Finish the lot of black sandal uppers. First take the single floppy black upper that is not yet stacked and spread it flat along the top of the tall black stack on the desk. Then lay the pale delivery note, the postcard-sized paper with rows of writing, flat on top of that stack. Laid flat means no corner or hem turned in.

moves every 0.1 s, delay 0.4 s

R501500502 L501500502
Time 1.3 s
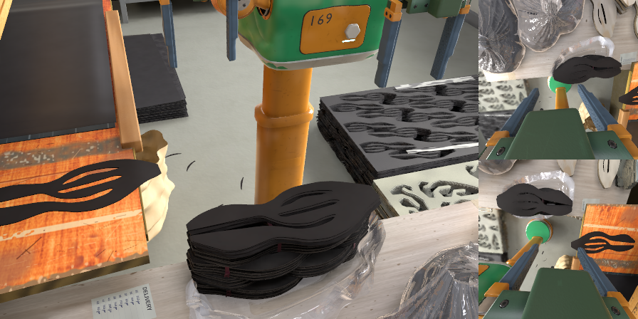C539 R488583413500600499404500473080e459537453 L563583398500600500404500472080e581539444

hold
L501501502
R501500501e498498499 Le503494501
Re497495498 Le506488502
Re496493498 Le507485501
Re495491498 Le506483501
Re494490498 Le506481501
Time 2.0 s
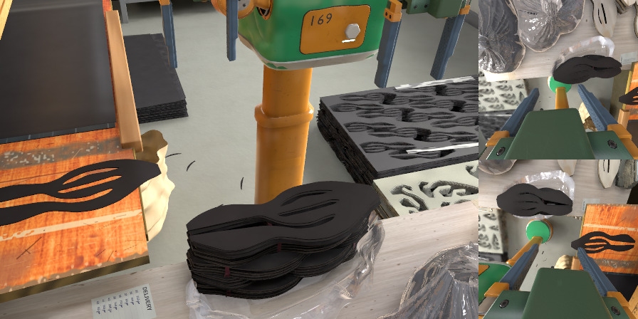C539 R488583413500600499404500473080e459537453 L563583398500600500404501472080e581539443

R501501501e494489497 Le506481500
Re495489497 Le505482499
R501499501e495489497 L501500501e504484498
Re496490497 Le503485498
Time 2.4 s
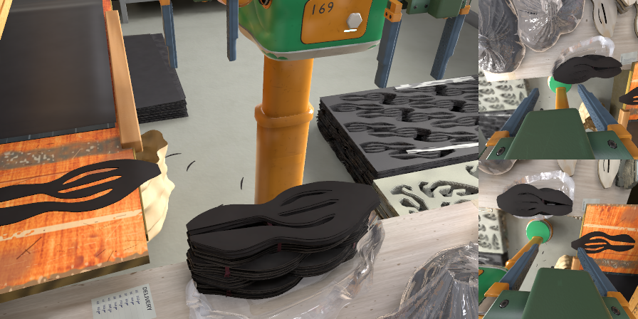C539 R488583413500600499404500473080e457534453 L563583398500600501404501472080e584532444

R501499502e497492498 Le502488498
Re498494498 L501499502e501492499
Le501495499
hold
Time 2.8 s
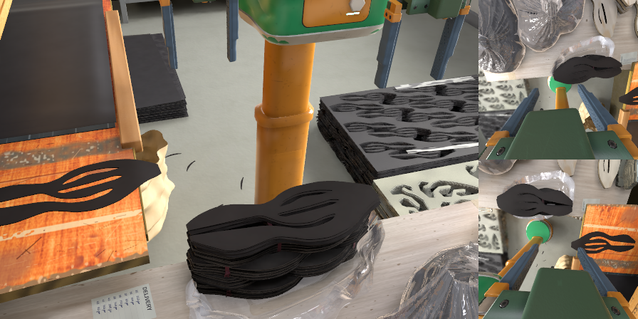C539 R488583413500600500404500473080e455529452 L563583398500600501404501472080e586524444

hold
hold
hold
R492508502500500500480 L503499505500500501500
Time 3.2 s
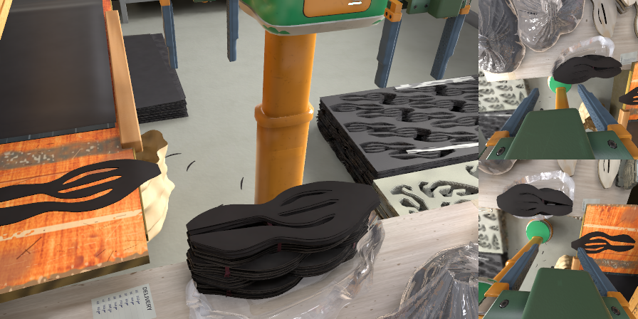C539 R488583413500600500404500473080e454526451 L564583398500600501404501472080e587520444

R482517503 L505499508500499502500
R473526505 L508498511501499503500e517499503
R465534506500499501500e490516521 L510498513501499503500e522500503
R462536506 L513498516502499503500e524499505
R461537507 L515498518502499504500e524498508
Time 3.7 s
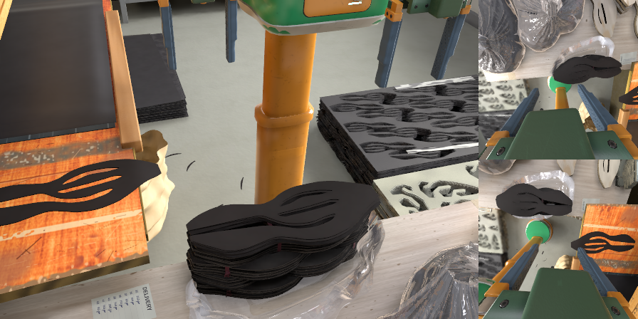C539 R487584413500600500404500474075e452528451 L564583398500600501404500472080e588519444

R462538507 L517498519502498505500
R463539507499499503500 L517498520503498505500
R464542508498499506500 L516498521503498505500
R468545510497499510500 L516498521503498505500
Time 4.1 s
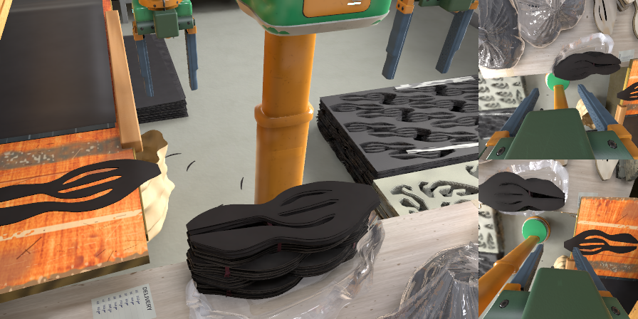C539 R472598414501600500404501474060e448535459 L568582403495600502404496471080e597518447

R479544513496498515500 L516498521503498505500
R492541516494497518500e496511487 L517497521503498505500e523506513
R506534515493496519500 L518497521503498505500e522508514
R516527512493496519500 L517498521503498505500e519508514
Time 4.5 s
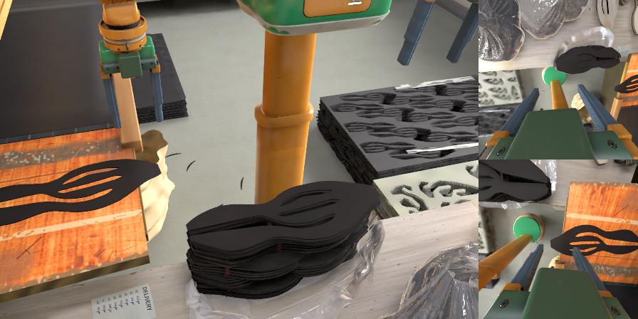C539 R456616416498600499404498473060e448536463 L574581412486599505406489468080e609517453

R519523510492497518500 L515499519503499504500e518509513
R520522510492497518500 L514498517503499504500e517511511
R520521510492497517500 L512498514503499503500e513510510
R519519510493497516500 L510499512502499502500
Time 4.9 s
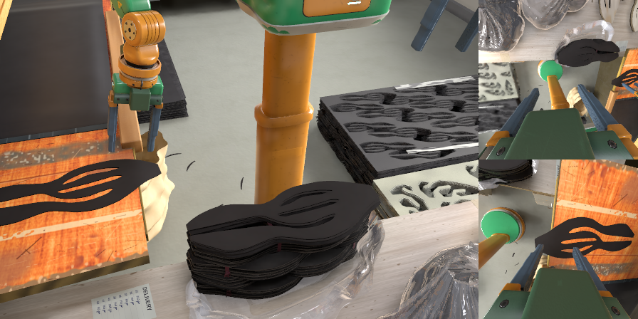C539 R451634423476597492408474470060e446541457 L581580420478597508408482464080e619519461

R516515509495497513500 L507499510502499502500
R512511507496498509500 L505499509
R506506504
R502502502500500501500
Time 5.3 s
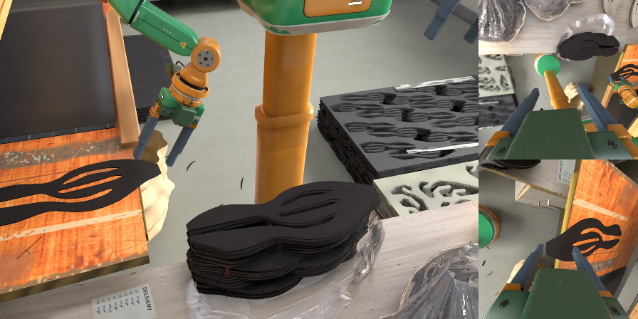C539 R460645428452585481420448470060e448564442 L587579427471595510410477462080e627523467

hold
hold
R493502500
R486504499500501500500
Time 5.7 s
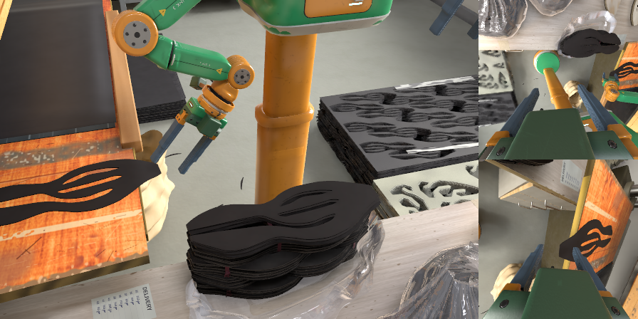C539 R465650431440576475430435471060e457581437 L589579430469594512411476460080e629525469

R483505499
R483506499500501499500
R485505499500501499500
R487504499500501500500
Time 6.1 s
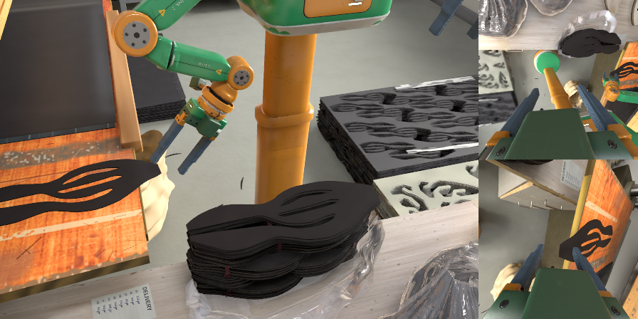C539 R464651431440576475430435471060e456581437 L589579430470594512411476460080e629525469

R492502500
hold
hold
hold
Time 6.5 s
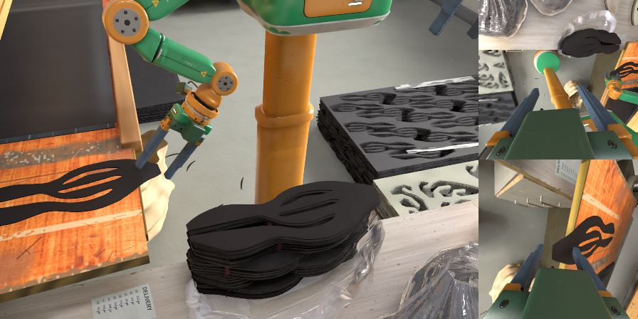C539 R456653430440577476429436472060e453576439 L589579430469594512411476460080e629525469

hold
hold
R501500502
hold
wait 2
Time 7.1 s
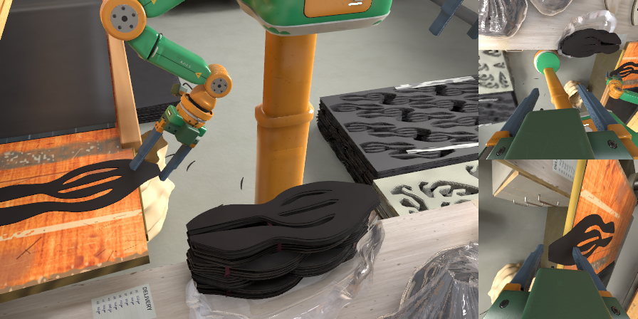C539 R454653429440577476429436472060e452575440 L589579430470594512411476460080e629525469

R500500501500500500460
R500500501500500500460
R500500501500500500460
R500500501500500500465
hold
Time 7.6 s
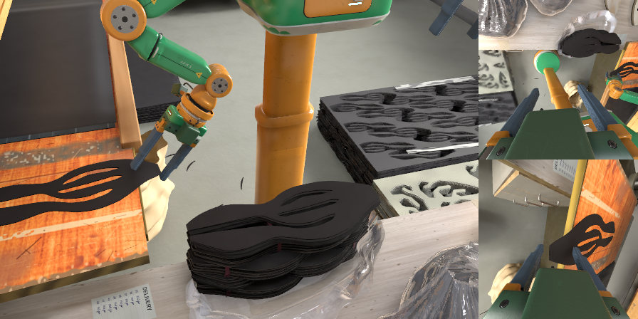C539 R454653430440577476429436472060e452575440 L589579430470594512411476460080e629525469

hold
hold
hold
hold
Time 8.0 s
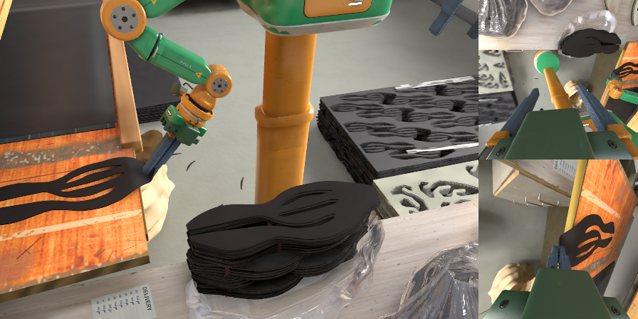C539 R454654430440577477429436472002e452575440 L589579430470594512411476460080e629525469

hold
R504496498
R510489493
R517482487500501499500
R524475481
R528470477500500500500
R530468476500500500500 L501500501500500501500
R529469476500500499500
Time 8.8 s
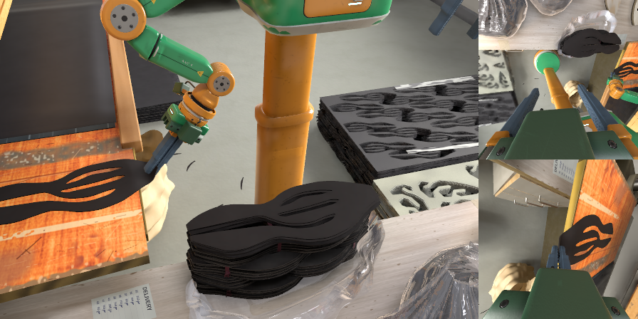C539 R456651428440577477428436472002e453575439 L589579430470595512411476460080e629525469

R527472478
R524474480 L500500502
R522470479
R524466478500500500500
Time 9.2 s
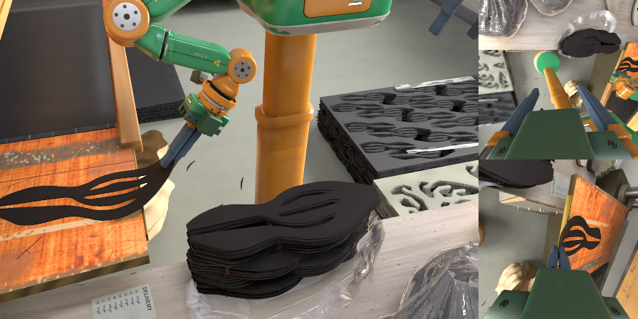C539 R466641420441578478427437472002e456575433 L589579430470594512411476460080e629525469

R523462478500500499500
R521459479500500499500
R517456481500500499500
R512454483501501499500
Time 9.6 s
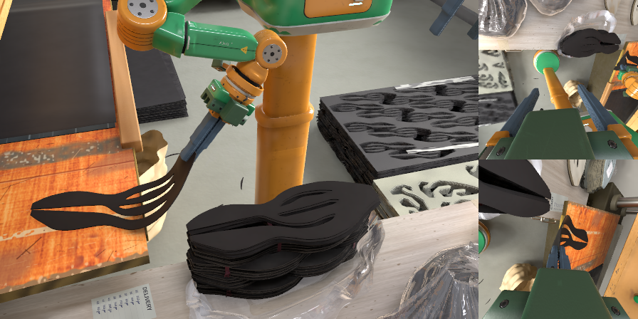C539 R479627409443579479426439472002e466567419 L589579430469594512411476460080e629525469

R506453486501501498500
R502451489501501498500
R499450491501501498500
R496450492501501498500
